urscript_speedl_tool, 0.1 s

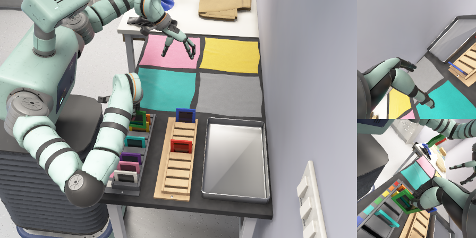R -143 817 879, 0 100 -1, 12 1 99, 0, tips 13 34 104, 16 46 105, 5 46 106. L -5 740 1079, 0 100 0, -99 0 11, 81, tips 13 10 103, 18 -89 104, 3 -90 105. Base. Camera 973, 0 70 72, 100 0 0

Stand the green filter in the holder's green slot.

speedl(in_tool([-0.002, 0.000, 0.116, 0.00, 0.00, 0.00]), a=5) # right
rq_move(255) # right
set_thumb([-0.006, -0.008, 0.015]) # right
set_index([0.000, 0.000, 0.000]) # right
set_middle([-0.004, -0.011, -0.008]) # right
speedl(in_tool([0.000, 0.000, 0.000, 0.00, 0.00, 0.00]), a=5) # left
rq_move(0) # left
set_thumb([0.000, 0.000, 0.000]) # left
set_index([0.000, 0.000, 0.000]) # left
set_middle([0.000, 0.000, 0.000]) # left
set_base([0.000, 0.000, 0.00])
